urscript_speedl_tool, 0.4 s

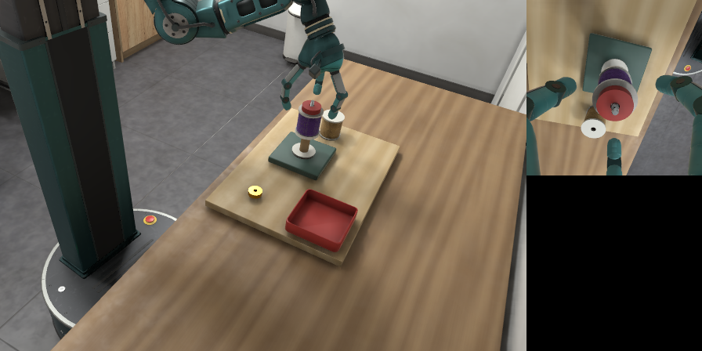R 159 535 884, 0 100 0, -71 0 70, 99, tips 0 -55 153, 51 30 153, -50 29 153. Base. Camera 1520, 6 65 76, 100 -9 0

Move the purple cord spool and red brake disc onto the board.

speedl(in_tool([0.000, 0.001, 0.056, 0.00, 0.00, 0.00]), a=5)
rq_move(130)
set_thumb([0.000, 0.008, 0.000])
set_index([-0.029, -0.017, 0.000])
set_middle([0.029, -0.018, 0.000])
set_base([0.000, 0.000, 0.000])
